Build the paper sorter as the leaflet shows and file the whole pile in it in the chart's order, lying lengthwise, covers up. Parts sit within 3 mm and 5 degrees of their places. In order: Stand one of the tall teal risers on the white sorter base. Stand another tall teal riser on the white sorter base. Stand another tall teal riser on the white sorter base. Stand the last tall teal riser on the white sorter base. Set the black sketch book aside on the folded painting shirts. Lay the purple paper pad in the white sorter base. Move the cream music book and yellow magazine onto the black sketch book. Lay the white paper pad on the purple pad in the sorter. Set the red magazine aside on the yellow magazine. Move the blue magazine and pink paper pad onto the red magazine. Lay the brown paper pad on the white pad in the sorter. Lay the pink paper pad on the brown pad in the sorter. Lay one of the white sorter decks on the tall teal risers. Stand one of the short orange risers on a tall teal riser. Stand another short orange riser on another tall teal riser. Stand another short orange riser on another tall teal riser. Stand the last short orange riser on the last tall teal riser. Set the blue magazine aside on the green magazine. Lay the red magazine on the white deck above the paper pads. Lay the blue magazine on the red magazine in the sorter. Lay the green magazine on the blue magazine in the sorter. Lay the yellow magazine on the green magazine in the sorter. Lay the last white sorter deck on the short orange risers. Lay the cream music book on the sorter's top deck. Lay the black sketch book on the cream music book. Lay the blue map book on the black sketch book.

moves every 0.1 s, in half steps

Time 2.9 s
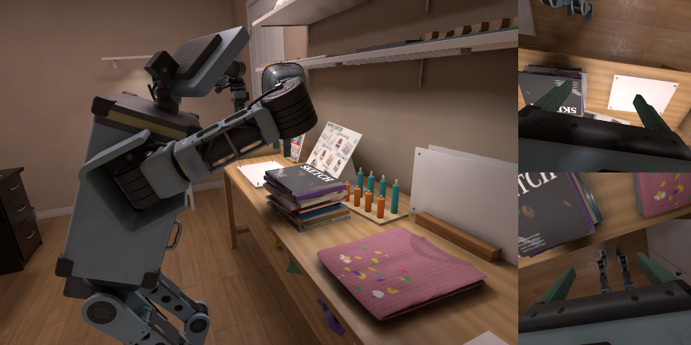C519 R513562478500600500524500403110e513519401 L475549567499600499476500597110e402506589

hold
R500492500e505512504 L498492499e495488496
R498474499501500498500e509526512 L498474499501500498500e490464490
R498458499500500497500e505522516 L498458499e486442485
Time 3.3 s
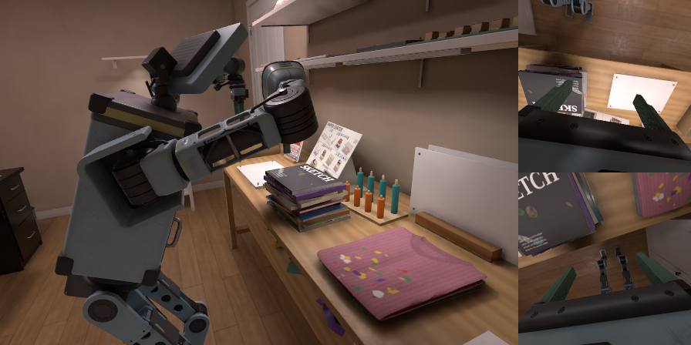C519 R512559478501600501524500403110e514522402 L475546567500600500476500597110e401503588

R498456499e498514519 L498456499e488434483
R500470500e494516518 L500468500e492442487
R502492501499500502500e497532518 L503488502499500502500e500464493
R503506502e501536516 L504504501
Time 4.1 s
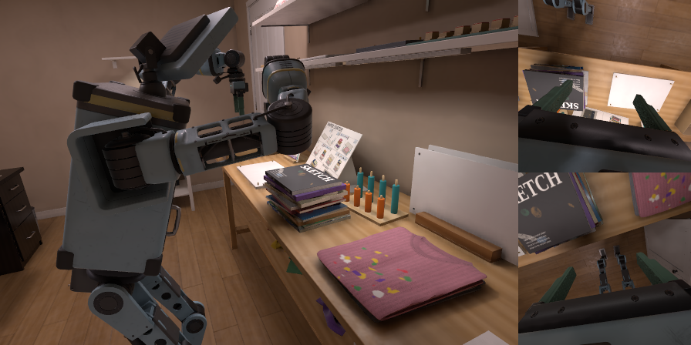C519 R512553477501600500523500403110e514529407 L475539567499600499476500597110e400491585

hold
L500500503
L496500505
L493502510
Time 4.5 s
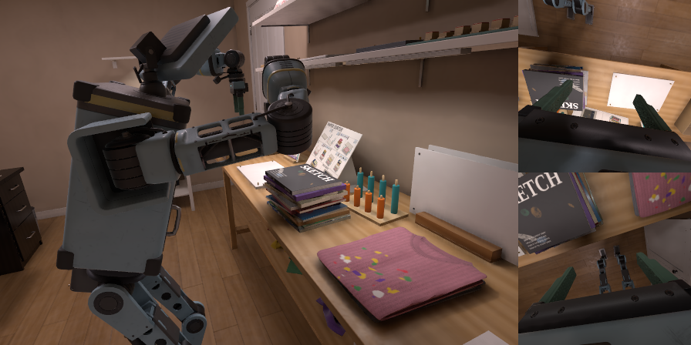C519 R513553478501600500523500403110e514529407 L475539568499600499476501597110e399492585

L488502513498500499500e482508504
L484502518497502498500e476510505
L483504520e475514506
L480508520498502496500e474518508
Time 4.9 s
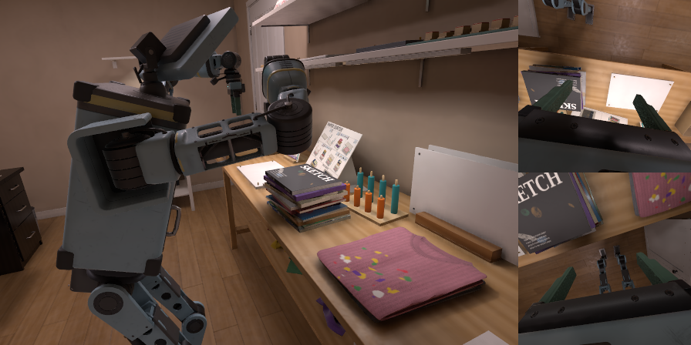C519 R512553478501600500523500403110e514529407 L471540572501600498477503597110e395494586

L479510522497502498500e470522510
L476510522495504496500e470524510
L475514524495506496500e469528512
L474518521495506496500e469534512
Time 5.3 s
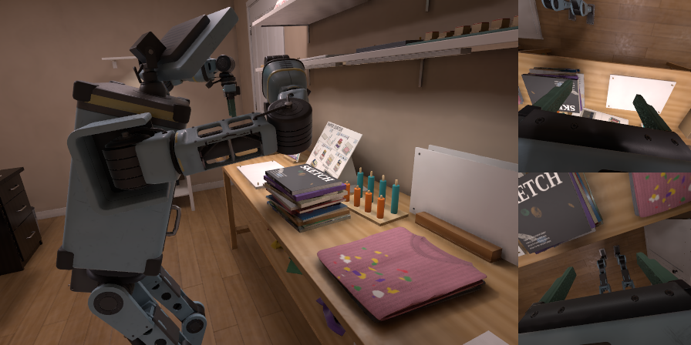C519 R512553478501600500523500403110e514529407 L466543577504600494481507598110e388500589

L477522518492508497500e472538514
L479526514492510497500e475542514
L482528511492512497500e478544513
L484534505491514496500e482550514
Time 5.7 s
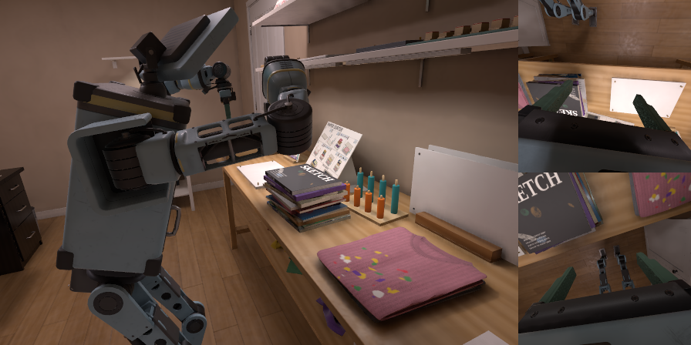C519 R512553478501600500523500403110e514529407 L461549580506599487489514598110e383509592

L489532502492518494500e485550514
L492534497492520494500e494554515
L497536490491522496500e501556516
L503534482492526494500e508550513
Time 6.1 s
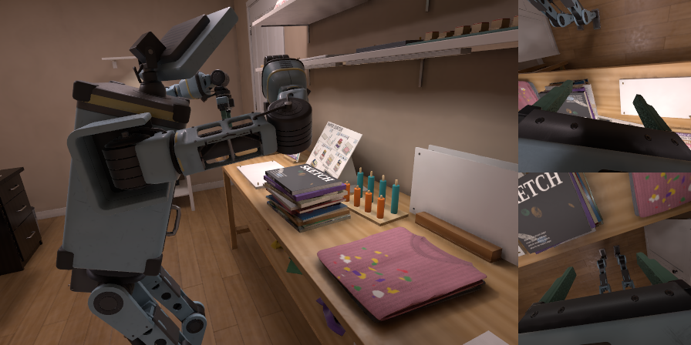C519 R512553478501600500523500403110e514529407 L460557579508597479505521598110e380521595

L510534477494528495500e516554515
L512530474495530494500e522554514
L516530469495534494500e526546512
L521526466498536493500e536538512
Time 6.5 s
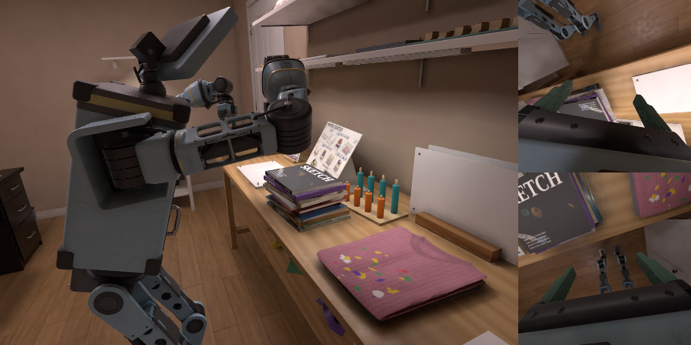C519 R512553478501600500523500403110e514529407 L462563574508596473526524593110e385532598

L523522462499536494500
L524516461500536493500
L524514458502538494500e547526508
L524510458505538494500e548512506
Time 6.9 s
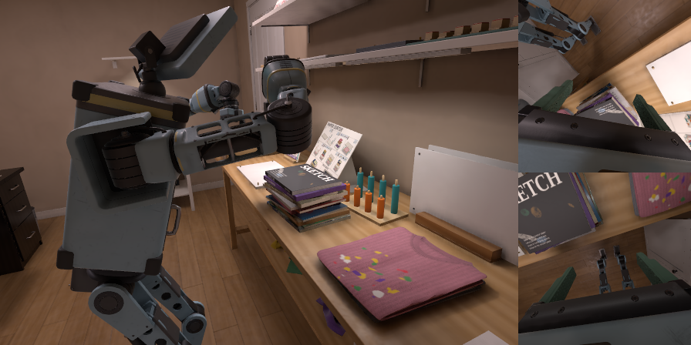C519 R512553478501600500523500403110e514529407 L468567564504596471555522580110e395539600

L524506461508538493500e550504503
L523506460508538493500e552502501
L520498463509536494500e547496500
L517500468511534496500e550492497
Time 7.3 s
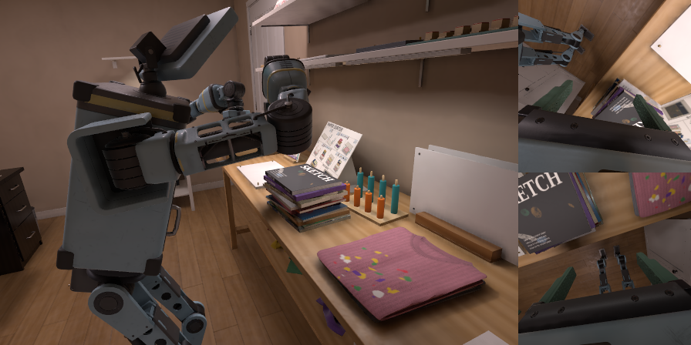C519 R512553478501600500523500403110e514529407 L472568556501597477576514563110e406540600

L516498469512532494500e542488497
L515496474512530494500e542484494
L512494477512528497500e540478493
L510496480514526498500e534480495
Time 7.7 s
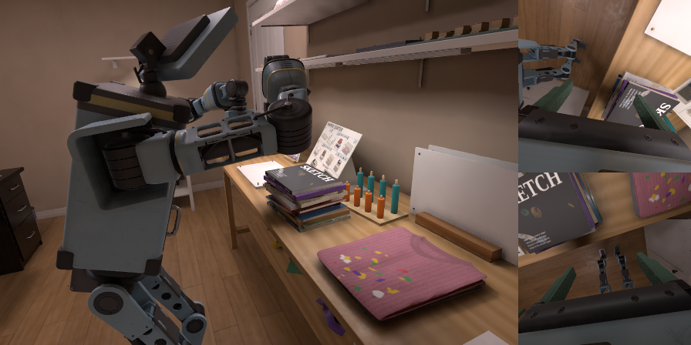C519 R512553478501600500523500403110e514529407 L475568551500599484588508547110e415536599

L510494483512524497500e529480494
L508494486511522498500e528480493
L506494489511518498500e523480492
L504496491511516498500e520482493
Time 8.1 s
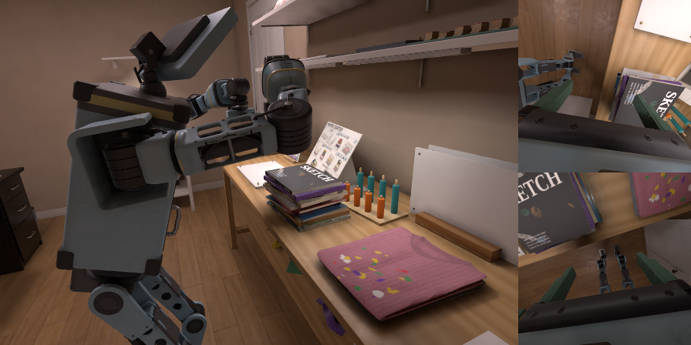C519 R512553478501600500523500403110e514529407 L477566547500600495595502531110e421532598

L505496494508512499500e515480494
L504498495507510500500
L502496497506508499500
hold
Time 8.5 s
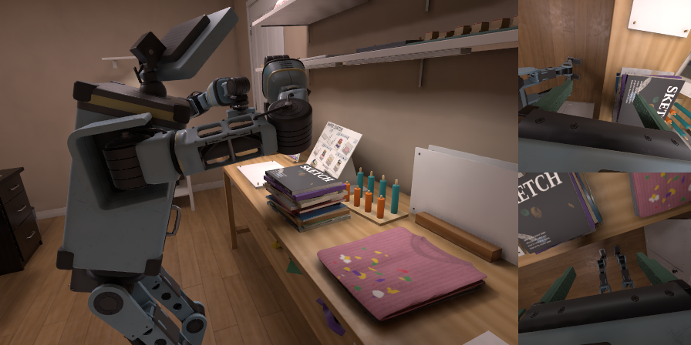C519 R513553477501600500523500403110e514529407 L478566546500600500597500524110e424529597

L501498498501502498500
hold
hold
hold
B501501502
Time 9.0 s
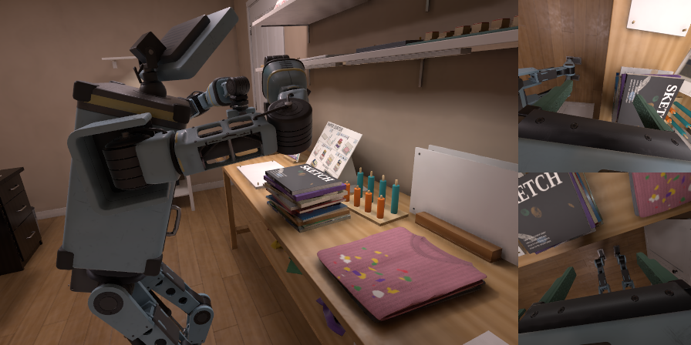C519 R512553478501600500523500403110e514529407 L478566546500600500597500523110e424529597

B503505506
B506509511
B508513516
B511516521
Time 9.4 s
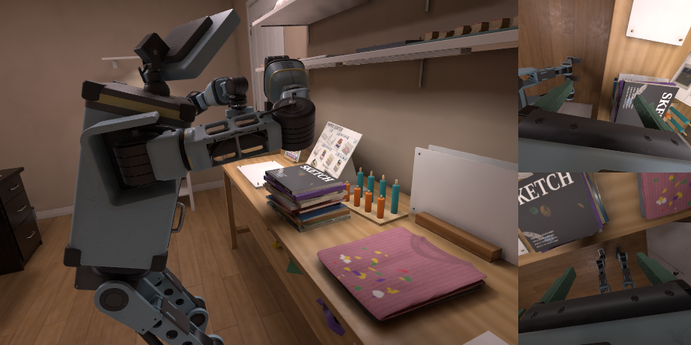C519 R513553486501600500527500404110e517529414 L476566554500600500596500527110e421529601

B513520525
B515523529
B517526533
B518529537
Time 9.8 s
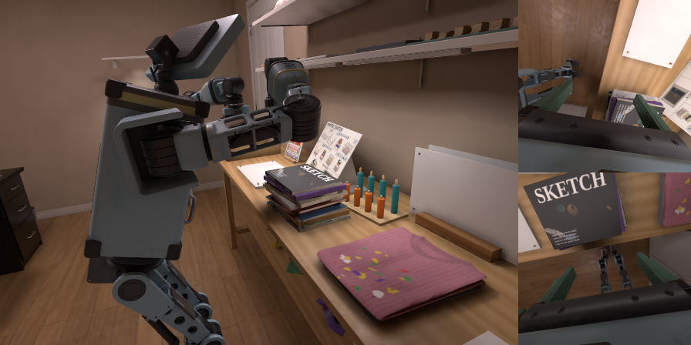C519 R514553508501600500536500407110e524529435 L470566571501600500593500536110e412529613

B520532540
B521534543
B522536545
B523537546
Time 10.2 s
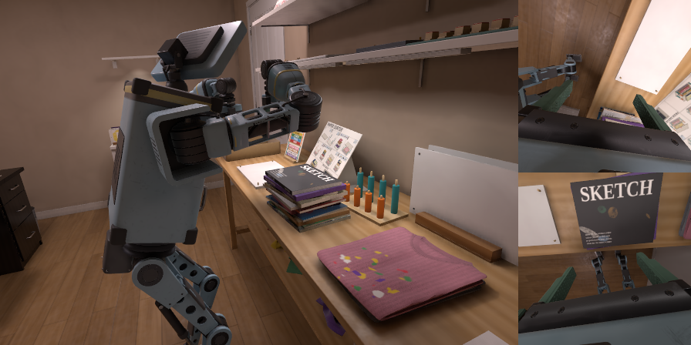C519 R510553539501600500548500412110e530529467 L459566596500600500588500548110e396529629

B524538548
B524539549
B524539549
B524539549
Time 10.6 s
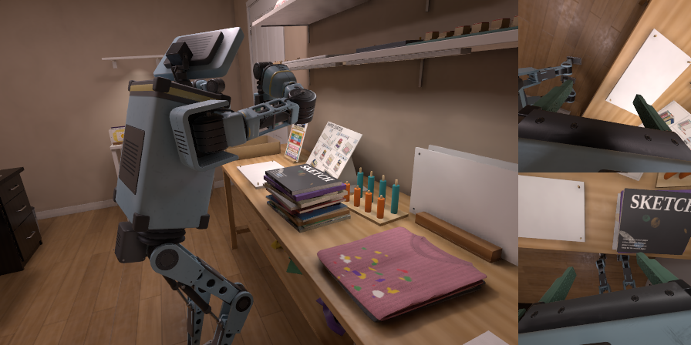C519 R502553573501600500561500421110e532529504 L443566622501600500580500561110e376529644

B524539548
B523538547
B522536545
B521534543
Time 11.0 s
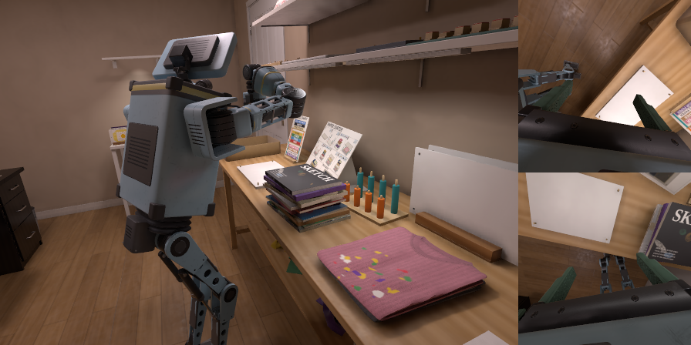C519 R489553604501600500571500430110e529529541 L424566644501600500570500571110e354529657

B520532541
B519529538
B517527534
B515524530
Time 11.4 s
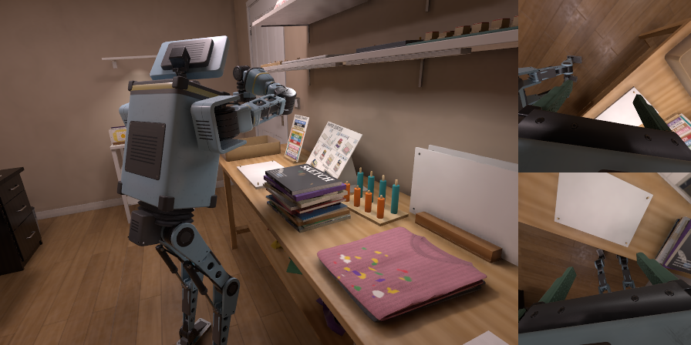C519 R477553626501600500579500438110e523529569 L407566659501600500562500579110e335529664

B513520526
B511516521
B509513516
B506509512
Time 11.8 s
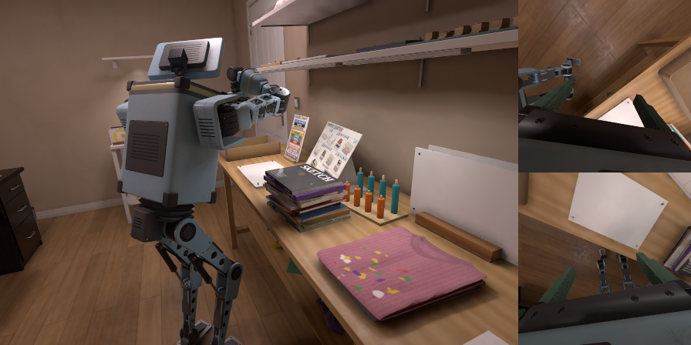C519 R469553638501600500582500443110e517529585 L397566666501600500557500582110e324529667

B504506507
hold
hold
hold
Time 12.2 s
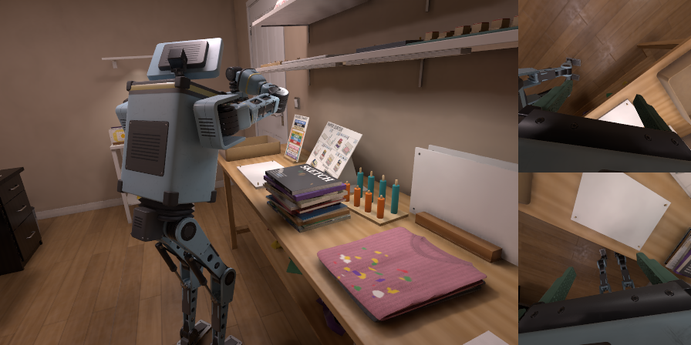C519 R468553639501600500583500444110e516529588 L396566667500600500556500583110e322529668

hold
hold
R512504487501500498460e518492483
R530508470501500498460e538480463
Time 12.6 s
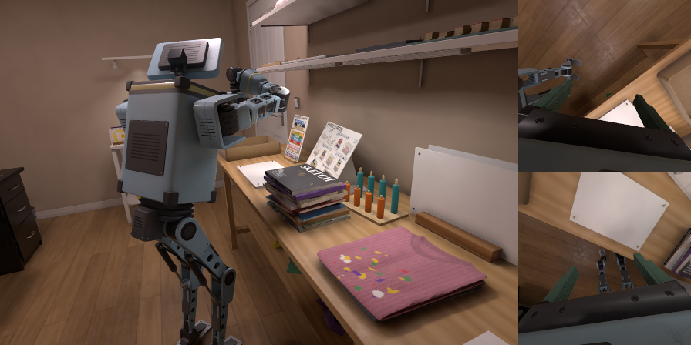C519 R469554637501600501583499444093e518528587 L396566667501600500556500583110e322529668

R549510452504502498460e559470439
R560514440505502496460e567460418
R569514432505502496500e567456401
R573514427505502496500e562460391
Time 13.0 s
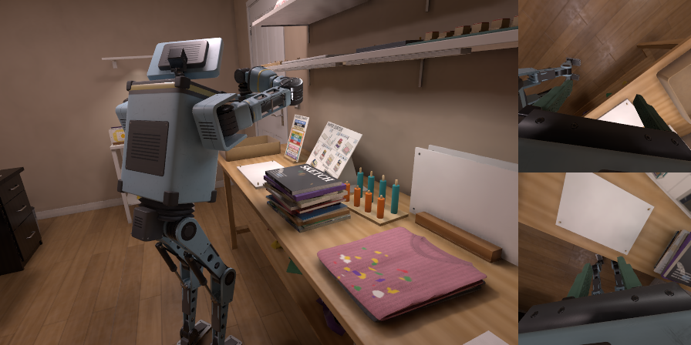C519 R481556626504600505582500443046e531520570 L396565667501600500556499583110e322529668

R573520423505502496500e556484392
R575518424505502496500
R574518425505502496500
R574520425506502495500
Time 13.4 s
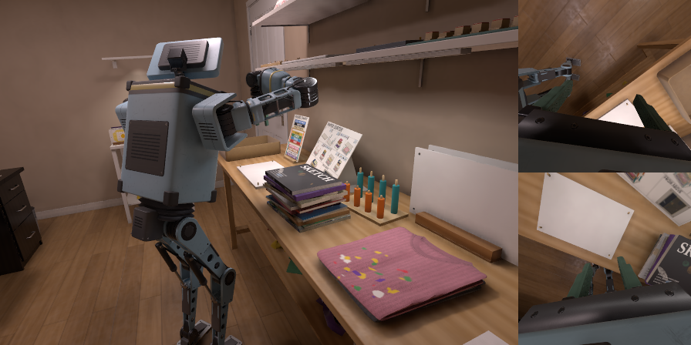C519 R500561607507599510581500442046e543521546 L396566667500600500556500583110e322529668

R574518425508502493500
R573518423506502495500
R573518423506502495500
R573518423508502493500
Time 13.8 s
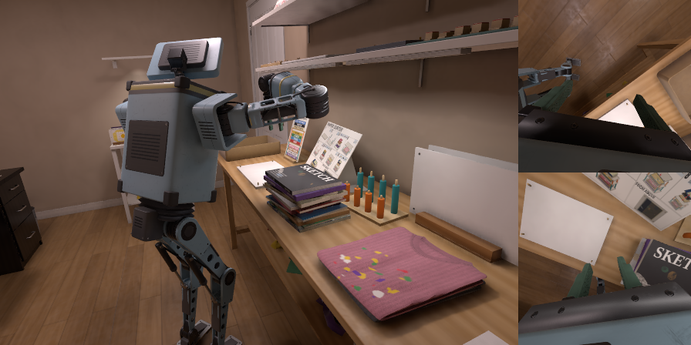C519 R516565590512598516581500441046e547528520 L396566667501600500556500583110e322529668

R572518424508502493500
R571520423506502495500
R571518423506502495500
R572518421508502493500
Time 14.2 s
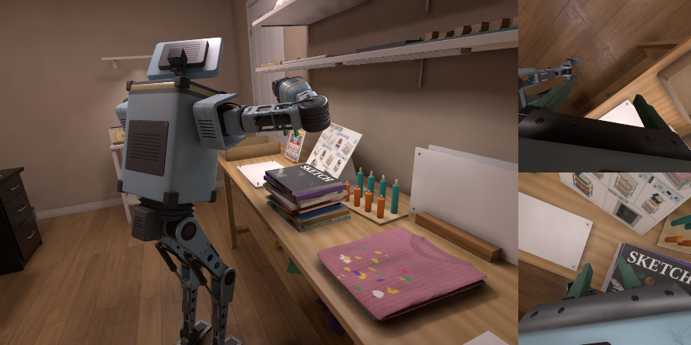C519 R532569573516596521580500440046e542535492 L396566667501600500556500583110e322529668

R573518423508502493500
R572518424508502493500e439522399
R571518423509504494500e431524405
R571518423509504494500e430524417
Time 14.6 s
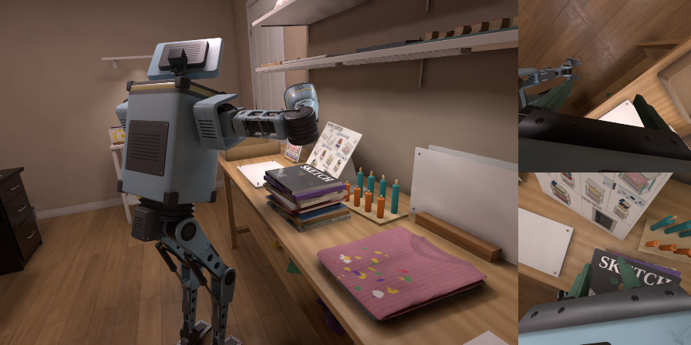C519 R548573556521594527578500438046e528540469 L396566667501600500556500583110e322529668

R571518423508502493500
R573520423508502493500
R573520423508502493500
R572518424508502493500e447516460
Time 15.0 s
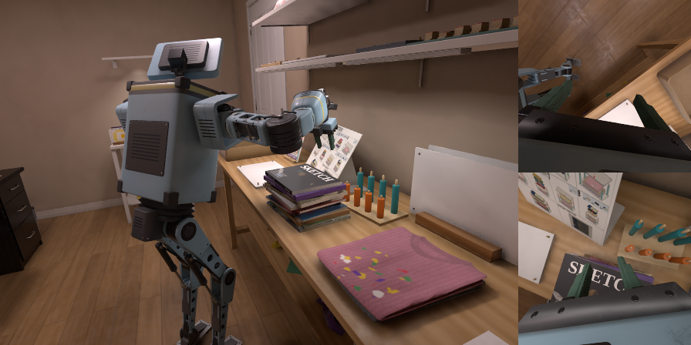C519 R564577539526591532578500437046e514542456 L396566667501600500556500583110e322529668

R572518424509502494500e459520474
R572520424509504494500e466516479
R572520424508504493500e475514486
R572518424508502493500e482514491
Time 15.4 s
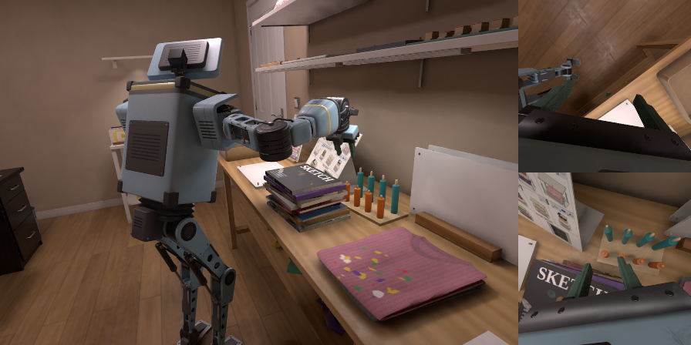C519 R580582522530588537577501436046e506546452 L396566667501600500556500583110e322529668

R572520424508502493500e491512496
R573520423508502493500e500508500
R575520424505502494500e506510505
R573526427505502494500
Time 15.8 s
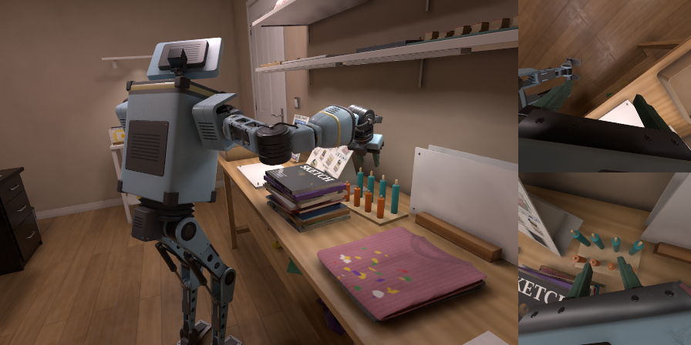C519 R594586507534585541576501435046e506549452 L396566667500600500556500583110e322529668

R569524435506502495500
R563526443505502496500
R550526460502502497500
R536528479501502496500
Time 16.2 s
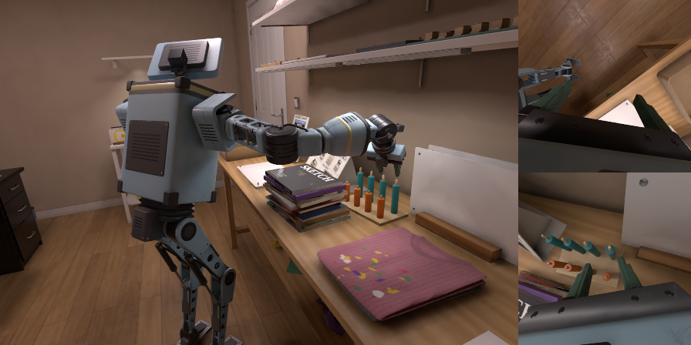C519 R607591494536583544576502434046e512550455 L396566667500600500556500583110e322529668

R521528498
R513528510
R507518508
hold
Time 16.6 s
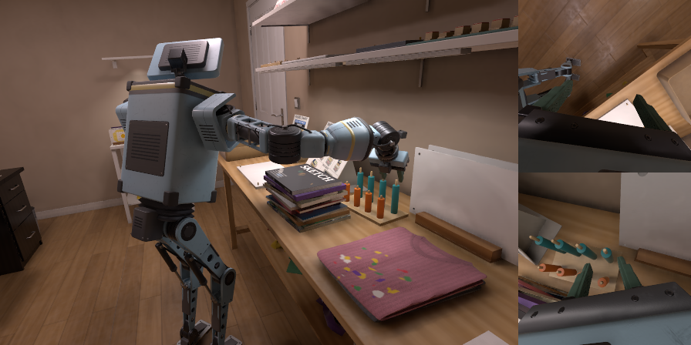C519 R611597494537582543575501434046e514550457 L396566667500600500556500583110e322529668

hold
hold
R503516502
R508532503
R510540503
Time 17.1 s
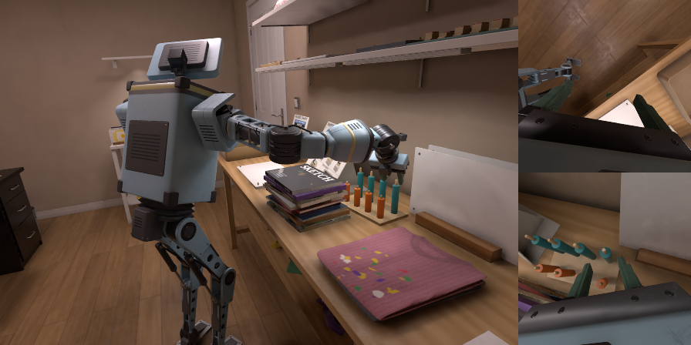C519 R611600495537582543575501434046e515551458 L396566667500600500556500583110e322529668

R510544503
R511544508e516514515
R514542515
R517540520
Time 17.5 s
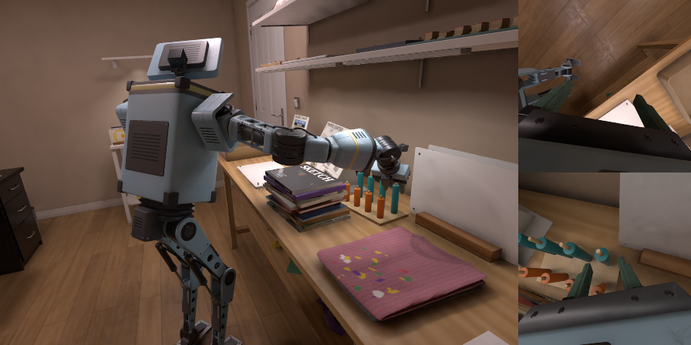C519 R614610497537582544575501434046e518553461 L396566667500600500556500583110e322529668

R517540518
R515534516
R512526511
R505514506
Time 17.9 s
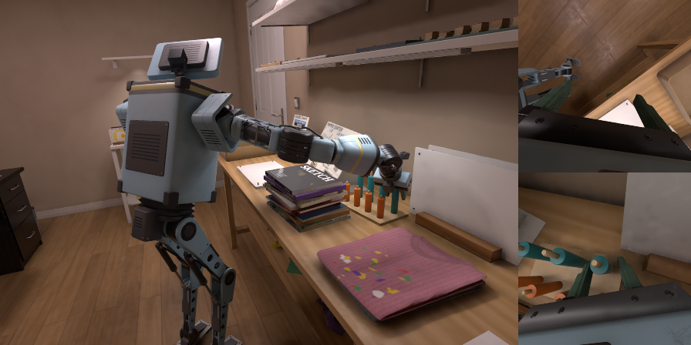C519 R617618500537582544575501434046e523553465 L396566667500600500556500583110e322529668

R502504501
hold
R500500500
R500500500500500500460
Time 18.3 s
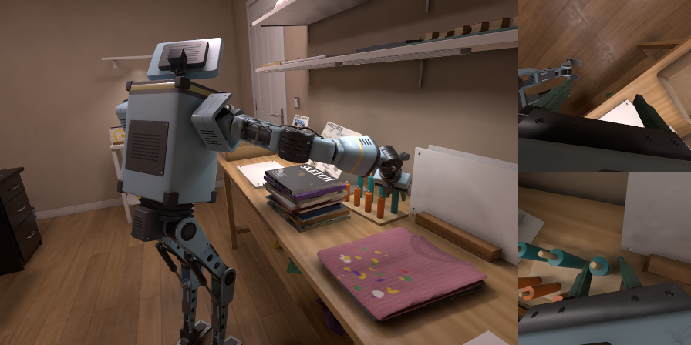C519 R618618501537582544575501434046e523553466 L396566667500600500556500583110e322529668

R500500500500500500460
R500500500500500500460
R500500500500500500468
hold
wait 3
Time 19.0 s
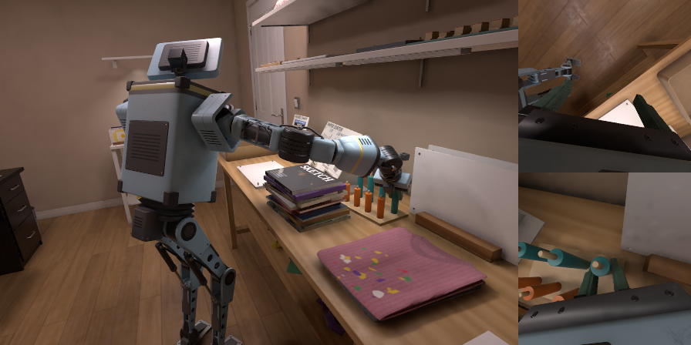C519 R618618501537582544575501434023e523553466 L396566667500600500556500583110e322529668

R500482500
R500458500
R496434502
R493418502
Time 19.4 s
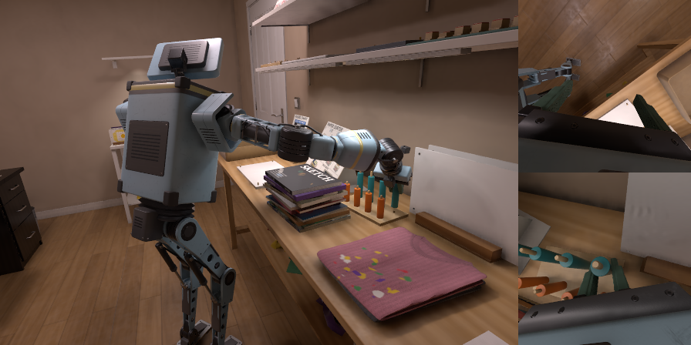C519 R617610501537582543575500434023e522552464 L396566667500600500556500583110e322529668

R488406503
R480400507e483494482
R469402512e479498482 Le500500500
R457408518e477496480
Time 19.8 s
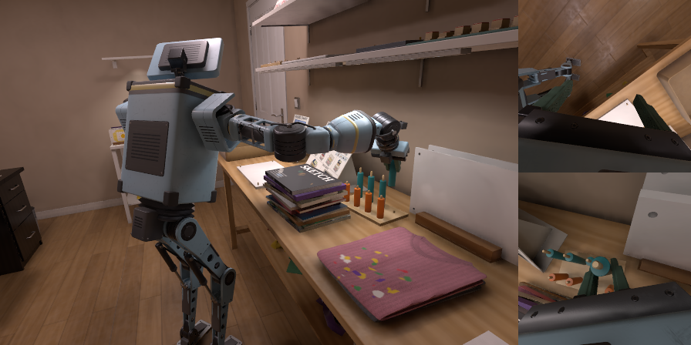C519 R613588502538582543575500434023e517550460 L396566667500600500556500583110e322529668

R439422524e466500475
R428436533
R422452547
R421464561
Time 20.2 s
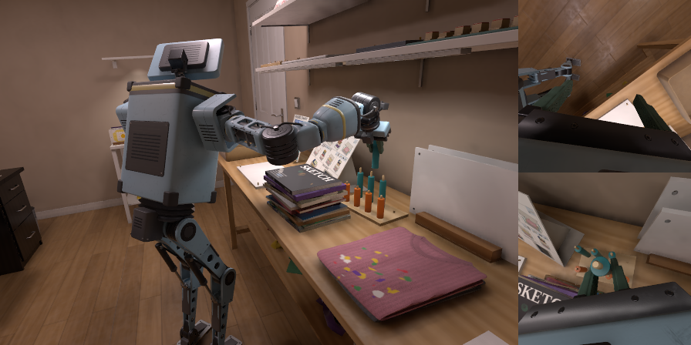C519 R598573509539582543575500434023e510549454 L396566667501600500556499583110e322529668

R426480572500498503500e483506490
R431486581e497502498
R435492586e504494501
R437498587e511494506
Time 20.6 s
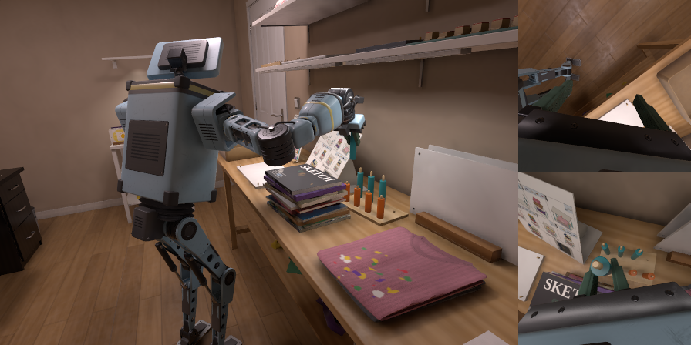C519 R583570526538582543575500434023e508549453 L396566667500600500556500583110e322528668

R441502588499500502500e524494515
R443502589e530490517
R444502591e538486526
R447504590e543486530
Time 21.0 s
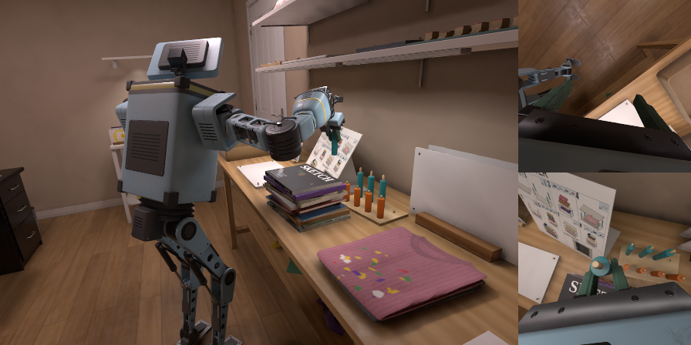C519 R570570546538582543575500434023e514547457 L396565667501600500556499583110e322529668

R449510591
R449506591500500500500
R449510591
R450510593
